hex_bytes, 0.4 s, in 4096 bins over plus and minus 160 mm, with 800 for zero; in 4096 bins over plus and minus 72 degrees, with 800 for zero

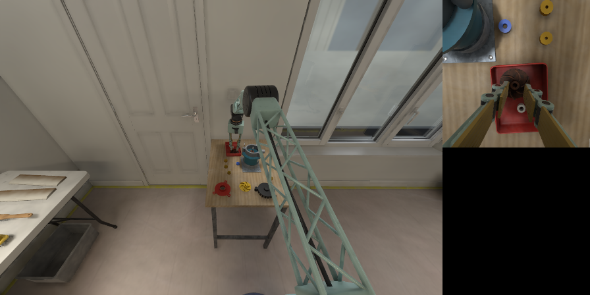R 113 772 999, 0 100 0, -98 0 17, 36. Base. Camera 830, 0 61 79, 100 0 0

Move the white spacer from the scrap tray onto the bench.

56B8F5818800800800CBF800800800
